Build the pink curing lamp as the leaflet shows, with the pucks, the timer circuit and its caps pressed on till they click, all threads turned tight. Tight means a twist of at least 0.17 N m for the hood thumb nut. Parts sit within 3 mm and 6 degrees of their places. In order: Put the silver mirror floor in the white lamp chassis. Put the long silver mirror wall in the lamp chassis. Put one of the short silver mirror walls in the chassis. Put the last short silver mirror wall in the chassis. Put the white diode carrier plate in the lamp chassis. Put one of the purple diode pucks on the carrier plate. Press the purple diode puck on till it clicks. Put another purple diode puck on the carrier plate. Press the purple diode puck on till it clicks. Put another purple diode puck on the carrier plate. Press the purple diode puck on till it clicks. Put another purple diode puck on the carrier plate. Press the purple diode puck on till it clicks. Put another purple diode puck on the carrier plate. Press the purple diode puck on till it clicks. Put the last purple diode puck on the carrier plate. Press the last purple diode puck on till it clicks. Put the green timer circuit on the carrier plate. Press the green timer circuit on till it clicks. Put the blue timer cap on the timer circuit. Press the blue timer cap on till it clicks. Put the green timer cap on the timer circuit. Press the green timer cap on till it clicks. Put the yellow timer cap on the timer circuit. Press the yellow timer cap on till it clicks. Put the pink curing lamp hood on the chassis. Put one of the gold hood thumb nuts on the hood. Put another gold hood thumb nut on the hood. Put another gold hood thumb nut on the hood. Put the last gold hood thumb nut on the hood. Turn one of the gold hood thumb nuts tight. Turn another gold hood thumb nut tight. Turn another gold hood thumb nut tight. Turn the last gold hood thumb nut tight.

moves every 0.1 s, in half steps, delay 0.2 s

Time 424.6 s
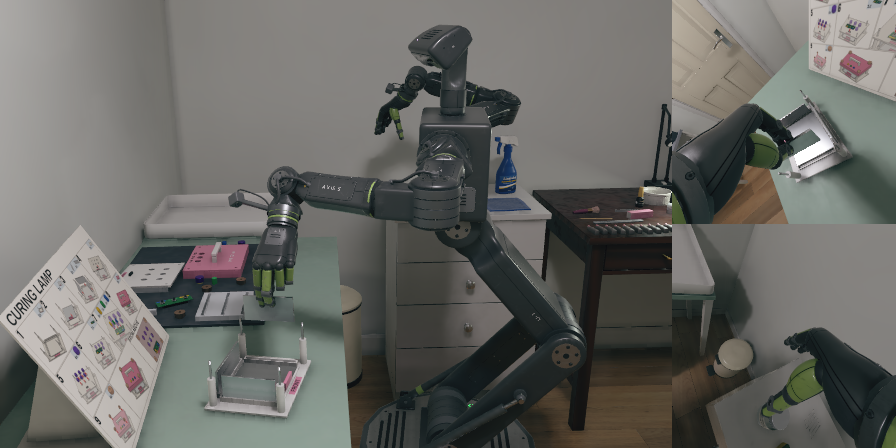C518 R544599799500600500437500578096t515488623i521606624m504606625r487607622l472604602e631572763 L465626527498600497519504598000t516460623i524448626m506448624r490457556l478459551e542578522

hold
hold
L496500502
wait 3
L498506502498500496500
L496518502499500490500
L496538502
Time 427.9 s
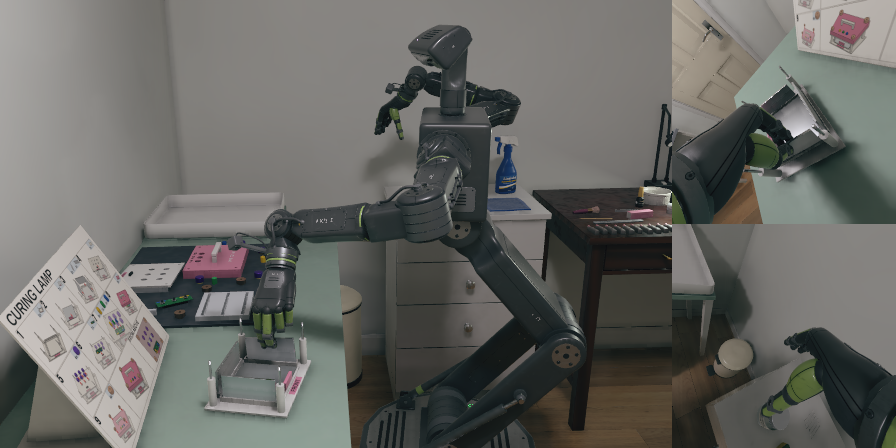C518 R544599799500600500437500578096t515488623i521606624m504606625r487607622l472604602e631572763 L465648527502600497519503598000t515460623i524448626m506448624r490457556l478459551e538584523

L502504500501500506500
L504504500500500504500
L502506500500500502500
Lt506459475i492527484m498518489
L498502498t501484494i497510496m499507497
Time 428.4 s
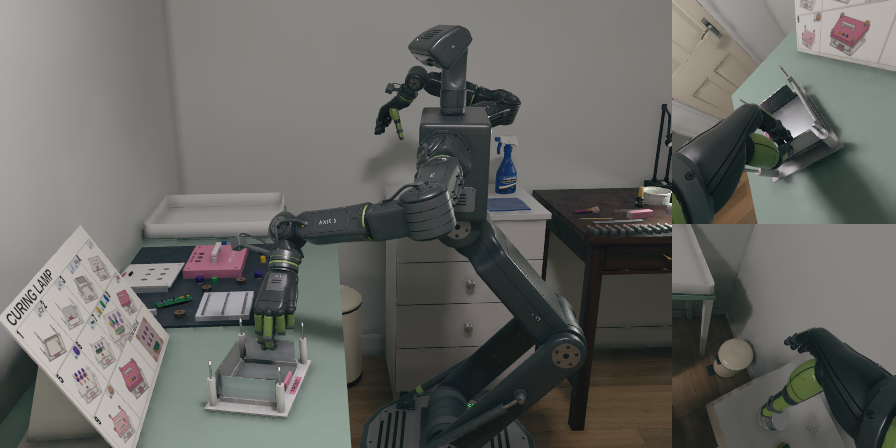C518 R545599799500600500437500578096t515488623i521606624m504606625r487607622l472604602e631572763 L465649527497600497519503598000t515460623i524448626m506448624r490457556l478459551e539582522

Lt500501500i500499500m500499500
Lt500503500i500497500m500497500
Lt500504500i500495500m500495500
Lt500507500i500490499m500491500r500502504l500501502
Li500492499m500493500l501502505
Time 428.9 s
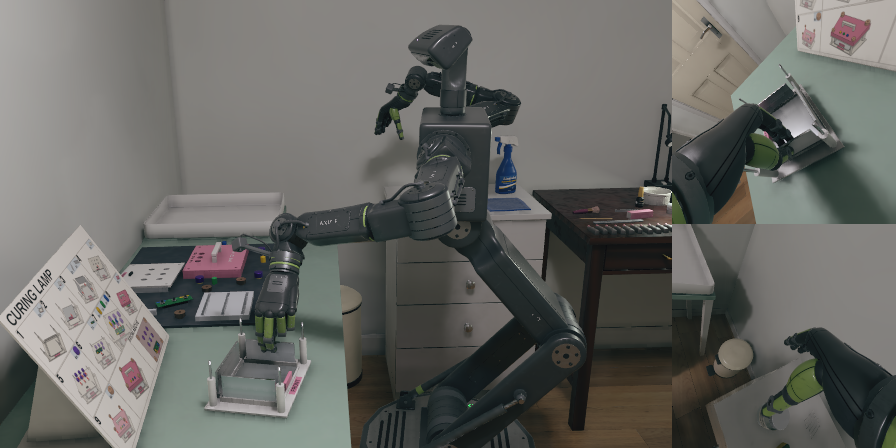C518 R545599799500600500437500578096t515488623i521606624m504606625r487607622l472604602e631572763 L465650527497600497519503598003t515463624i524445626m506445625r490457556l478459551e539583522

Lt500503500i500496500m500497500r500502507l500501504
L500496502r500500504
L500478502r500500502l500500502
L498458500502500498500r500500502
L498440500504500498500
